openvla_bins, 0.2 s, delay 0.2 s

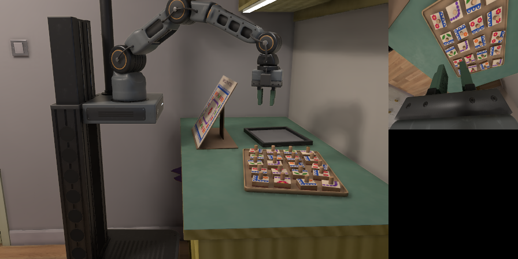R 241 -95 1127, 0 97 24, 94 8 -33, 28. Base. Camera 406, 0 -97 -24

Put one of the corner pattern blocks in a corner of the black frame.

133 143 131 130 112 124 75 128 128 128
